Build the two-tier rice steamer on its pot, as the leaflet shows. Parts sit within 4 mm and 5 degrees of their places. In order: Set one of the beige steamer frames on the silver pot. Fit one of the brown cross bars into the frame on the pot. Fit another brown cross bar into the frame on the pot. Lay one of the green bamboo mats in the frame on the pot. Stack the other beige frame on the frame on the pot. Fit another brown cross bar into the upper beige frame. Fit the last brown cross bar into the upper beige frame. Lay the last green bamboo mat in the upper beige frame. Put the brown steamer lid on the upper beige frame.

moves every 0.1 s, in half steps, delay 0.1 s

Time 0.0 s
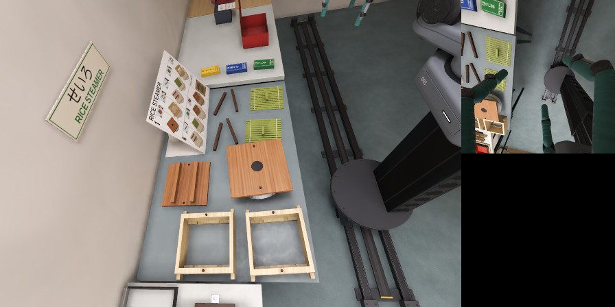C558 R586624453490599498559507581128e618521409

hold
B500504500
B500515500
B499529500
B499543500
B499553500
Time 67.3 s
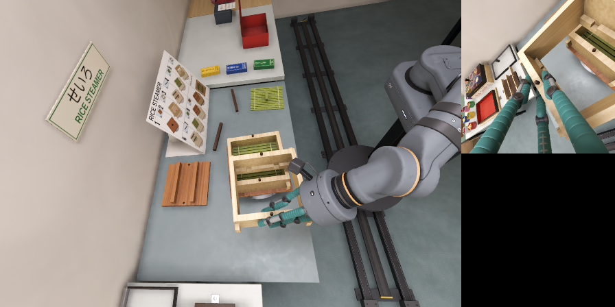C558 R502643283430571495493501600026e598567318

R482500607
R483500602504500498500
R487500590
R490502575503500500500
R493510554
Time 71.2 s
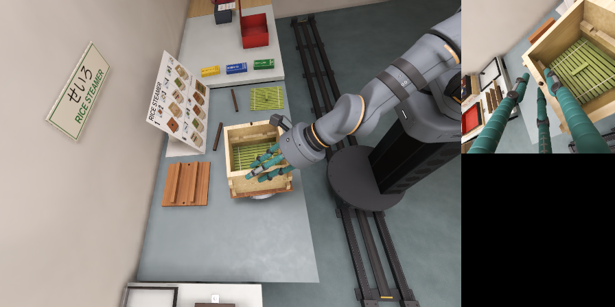C558 R496643312430571496493499600040e597560333

R494436533499510499500
R489460558496520499500
R486478582493528499500
R482494601492534500500
R479500610492536500500
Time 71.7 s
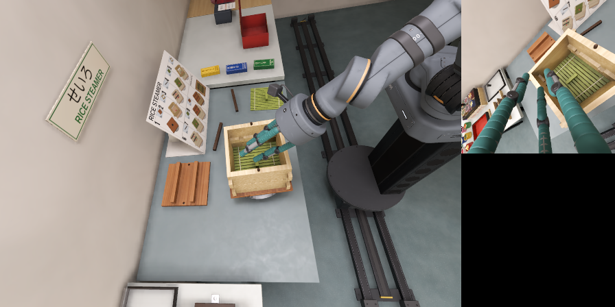C558 R494631326431572505510503600040e597555340

R481502611492536500500
R482500612493538502500
R482500612492538503500
R481502611492538503500
R481506611493538502500
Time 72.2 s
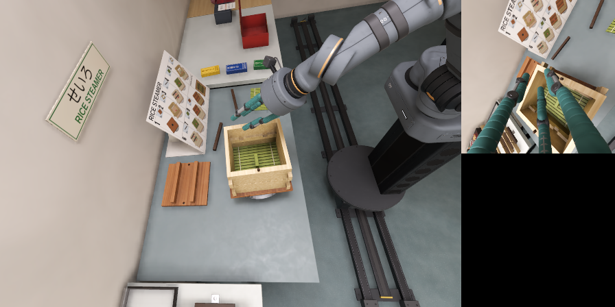C558 R489631356434572522542511590040e591556347

R482510609493538502500e464520524
R483524605492536503500
R483540600493534504500
R484556595496532504500
R484566590496530504500
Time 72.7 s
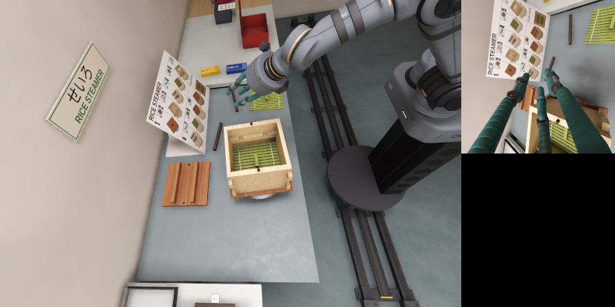C558 R484638384443573538569518570040e579563355

R486568585496528504500
R486568585496528504500
R486570585495530506500
R487570587495530506500
R487568584496528504500
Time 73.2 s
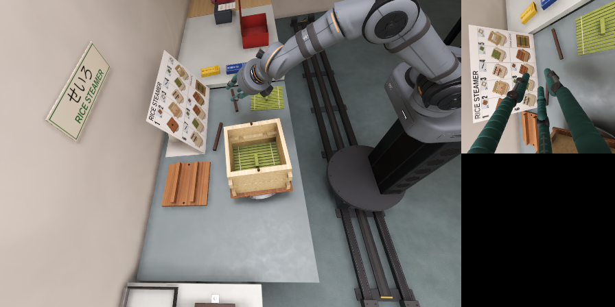C558 R480657408453573549585524547040e565577364

R486568585496528504500e455572540
R484570584497528506500e453572541
R486570585496528507500e453574547
R486568585496528507500e453574550
R487568584496528507500
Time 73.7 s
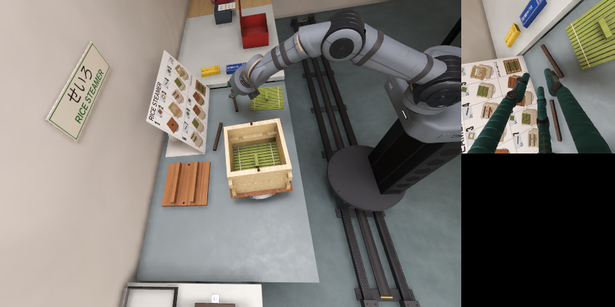C558 R476675431464574557593529521040e552596376

R485562574497526506500
R486552564499522504500
R490536543499514504500
R495522526499508504500
R496508510
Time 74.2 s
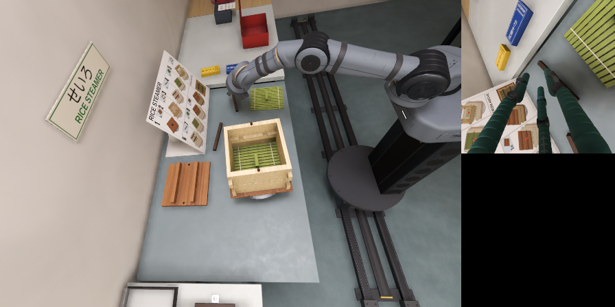C558 R473689448474574562595532501040e543609386

hold
R499500499
hold
hold
hold
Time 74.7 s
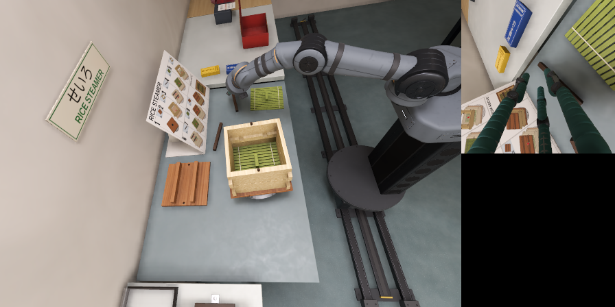C558 R473689449473574562594533501040e543610387

R500510500500500500491
R500522500
R500534500
R500540500
R500540500
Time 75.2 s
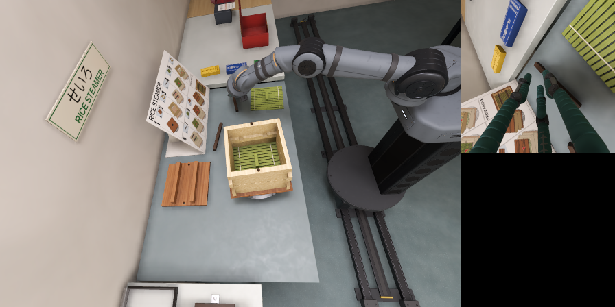C558 R473696449474574562594533501031e542614387

R500536500
R500526500
R500516500
hold
R500502500
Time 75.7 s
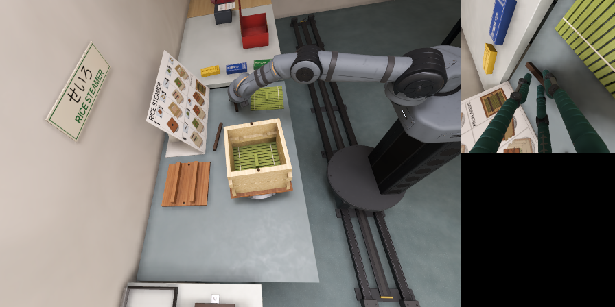C558 R473702449473574562594533501031e542619387

hold
hold
R500500500500502500469
hold
hold
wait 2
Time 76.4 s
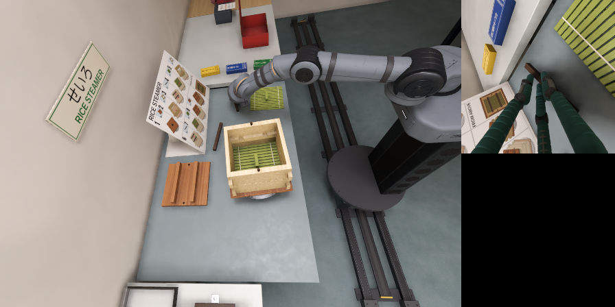C558 R473702449474574562594533500018e542619387

hold
R500492500
R500480500
R504468493501494499500
R509460481503488497500
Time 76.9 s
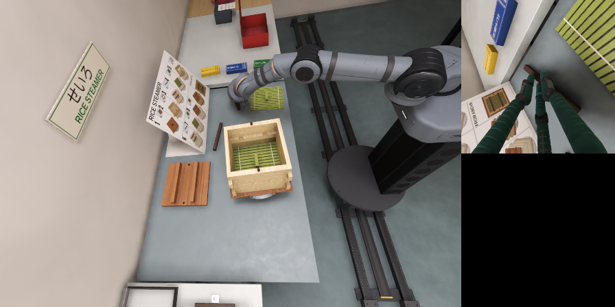C558 R473699449474574562594533500017e543616387

R515454470504480496500
R519454460504472496500
R524454454504468496500
R525452450505466494500
R524452446507464493500
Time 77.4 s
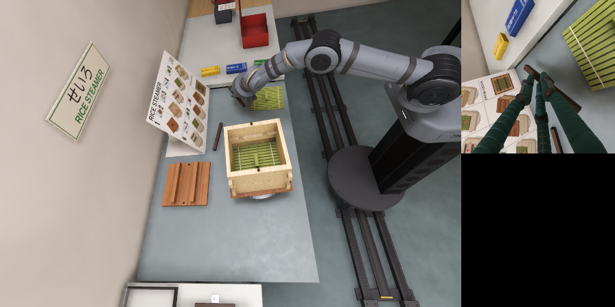C558 R478687439461573557592530524017e555600379

R521452446505464494500
R520452447505464494500
R520452447505464494500
R518454446507462496500
R518454446507462496500
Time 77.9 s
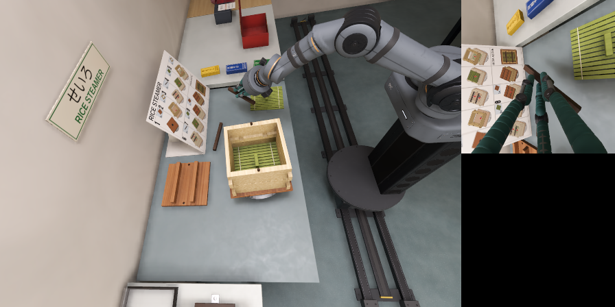C558 R483674425447571545579524556017e569586373

R517452447504464496500
R515452446504464496500
R513454446507462496500
R513452446507462496500
R513452446504462496500
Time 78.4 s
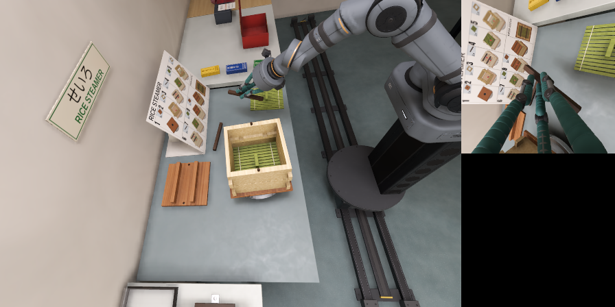C558 R488661410436571529556517581017e580572370

R510454446504462496500
R507454446506462497500
R507452446506462497500
R507452446506462497500
R505454447506462497500
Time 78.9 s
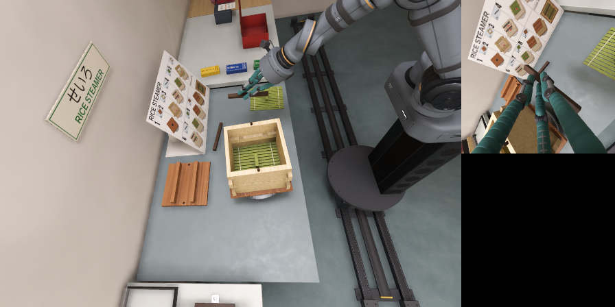C558 R491648395431572510525510596017e586558369

R504452446506462497500
R504452446506462497500
R503454448506462497500
R503458448507462498500
R500466448507462498500
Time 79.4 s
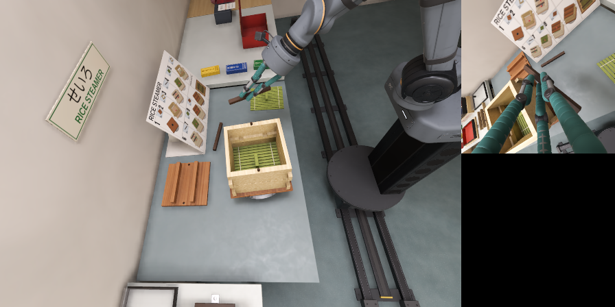C558 R493635380433574491490504599017e591552369

R498478446507462498500
R500490448507462498500
R498494446507462498500
R497494448507462498500
R497496448506462500500
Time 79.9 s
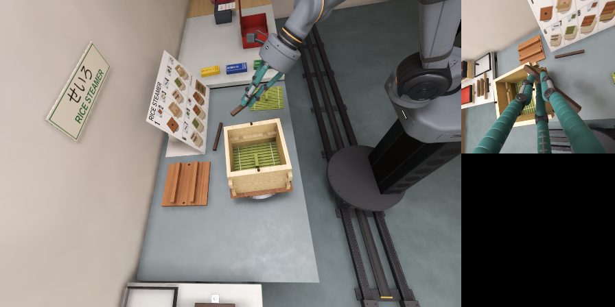C558 R493631366441576474456497590017e589552369

R497496448506464500500
R496496446506464500500
R496496446508462500500
R494496448508462500500
R493496449507464501500
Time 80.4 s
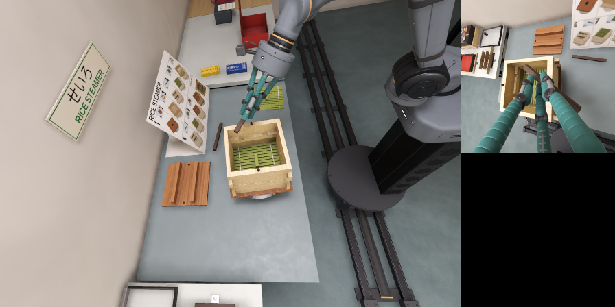C558 R493630352453579461428492569017e582554370

R493496449507464501500
R493494449507462501500
R490496449507462501500
R490498452507464501500
R490500455507468501500
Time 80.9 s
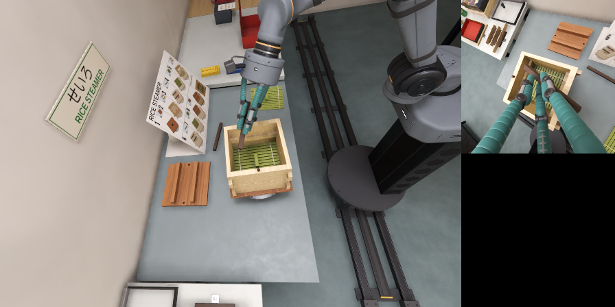C558 R491629338468582453409487540017e571558369

R490508464504474501500
R492518471504480501500
R494524483501486501500
R498526493
R500520500
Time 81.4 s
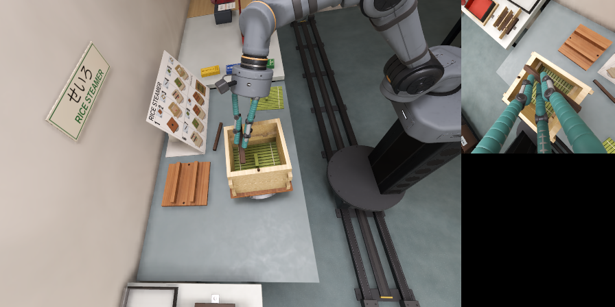C558 R489633330477584451403485520017e564563368

R500510500
hold
hold
hold
hold
R500510500501498501500
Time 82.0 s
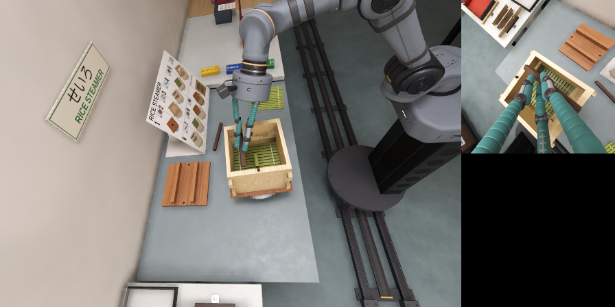C558 R489635330477584451403485520017e564563368

R501520499503496503500
R501530499
R500536500
R499542501
R500540500
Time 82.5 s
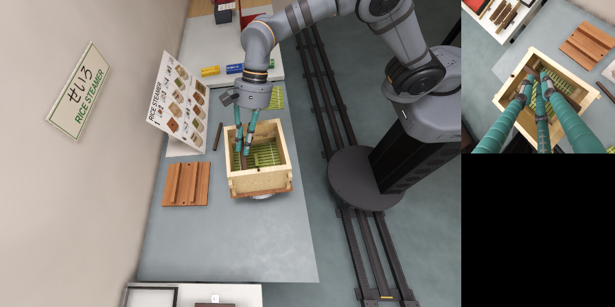C558 R489644330477584451403484518017e563564367

R500534500499500501500
R501528501494500500500
R500522503484500499500
R499520504476500499500
R499518504472500498500
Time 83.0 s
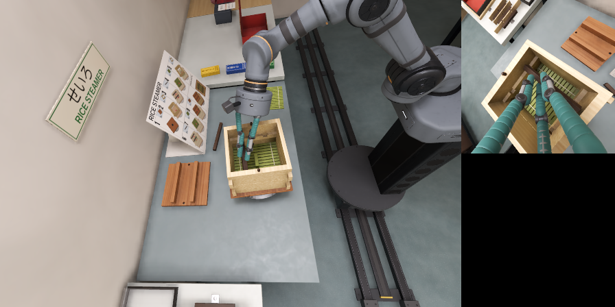C558 R489651330477579443403486520017e559567370

R499516504473500499500
R500514503480500498500
R500510500487500499500
R500508500
R501506501
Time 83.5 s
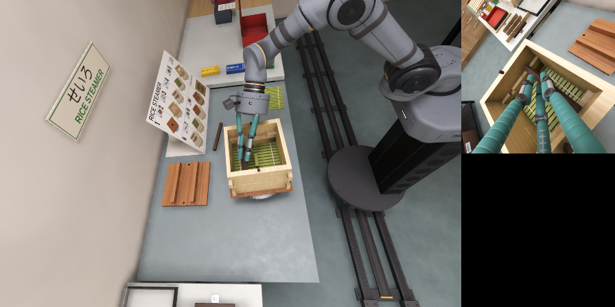C558 R489654331478569431403491522017e555572376

R503504500
R503502500500500497500
R500502500500500489500
R497502500502498477500
R494504497503498470500
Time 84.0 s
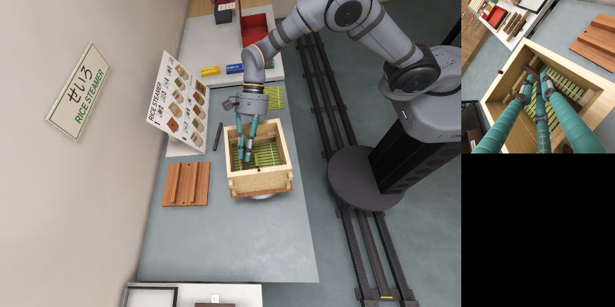C558 R489655331485571432402499521017e552574377

R493508499502500469500
R493508499500502467500
R494508500501502470500
R494504500501500482500
R497502500500500494500
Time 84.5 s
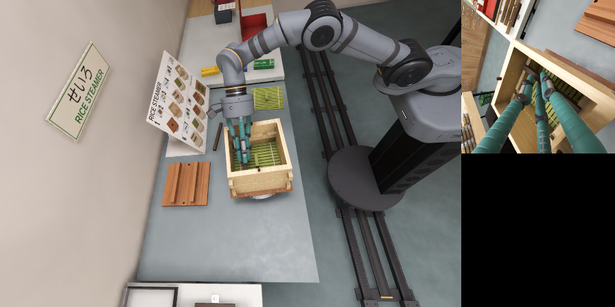C558 R488657331505574433406525521017e541586379

hold
hold
R499502499499500501510
hold
hold
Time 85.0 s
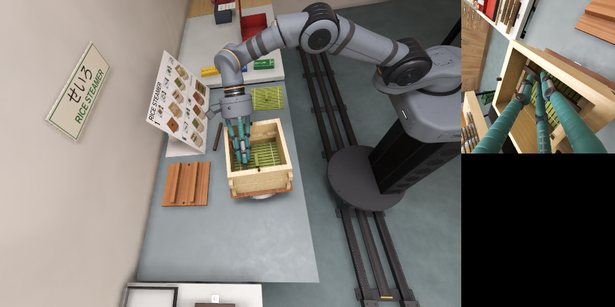C558 R487657331504574433406525522025e541586379

hold
hold
hold
R500486500500500500504
R500468500
R500440500
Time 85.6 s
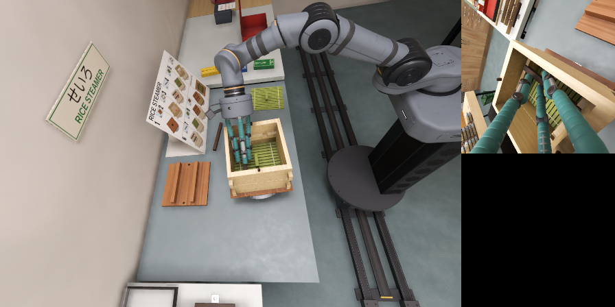C558 R487655331504574433406525522030e542585379

R501420501
R502412507501502499500
R505420513501506499500
R505444530499514499500
R506466547497520497500
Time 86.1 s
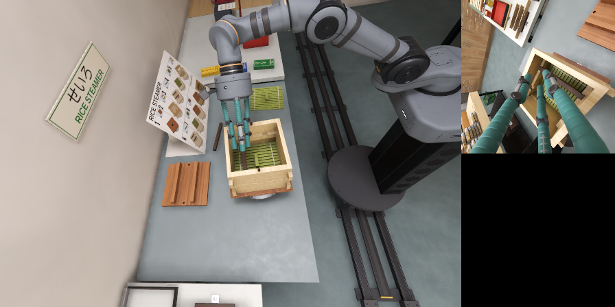C558 R488635333501575433406524525031e547577381

R501484566498528496500
R492496578498534496500
R481500581498538496500
R471502583498538496500
R457502583500536494500
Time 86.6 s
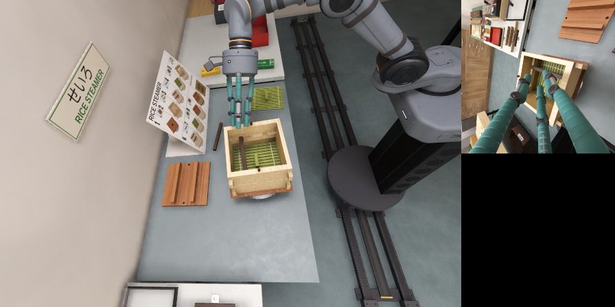C558 R485632352484573434419528551031e555569390

R445506585500536494500
R437518581500536497500
R437532573499532499500
R444556557499526499500
R450580544499520499500
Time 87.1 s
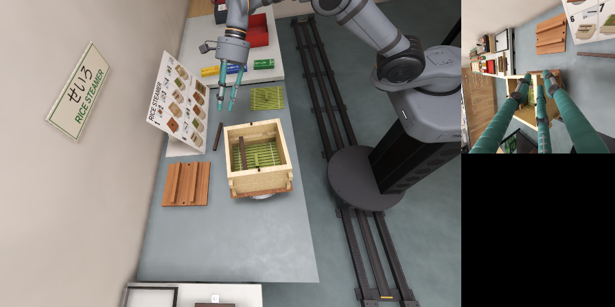C558 R470637372467574441439532573031e549577399

R459594532500516500500
R465600528501514501500
R470602524501512501500
R470604524500512500500
R467604524499510501500
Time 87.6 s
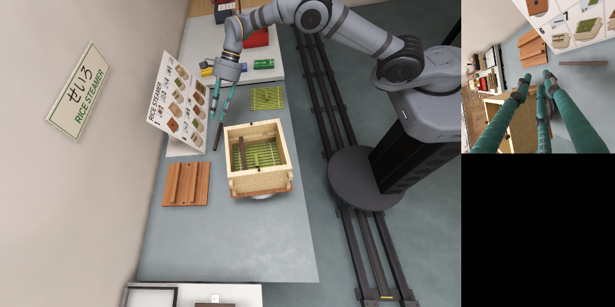C558 R460662381461574445450533580031e542592404

R468602522499510501500
R471592519500510500500
R474578514501508501500
R480554509501506501500
R489534506
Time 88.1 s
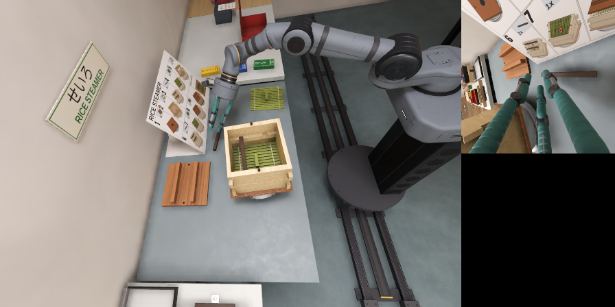C558 R453686386457573448457534584031e537611408

R494514503
hold
R499500499
hold
hold
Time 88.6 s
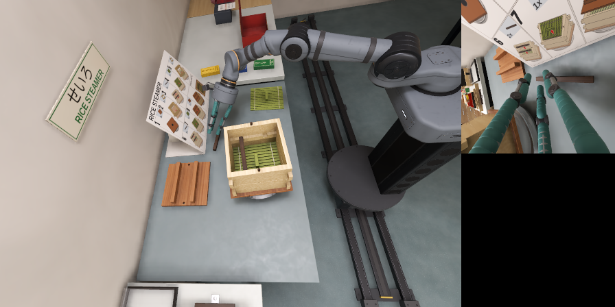C558 R452689387456573448457534584031e536613408

hold
R500508500500502500508
R500514497
R500514497
R500512500
R501524501
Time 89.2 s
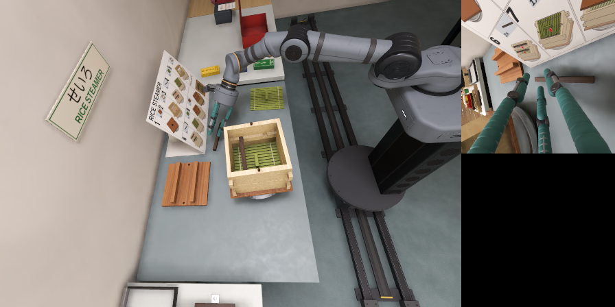C558 R452691387456574449458534584039e536614408

R500536500
R499542499
R500538500
R501526501
R499514501
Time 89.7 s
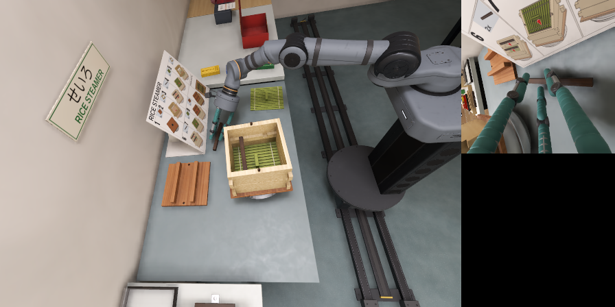C558 R452700387456574449458534584039e536622408

R499506499
hold
hold
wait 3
R500502497
hold
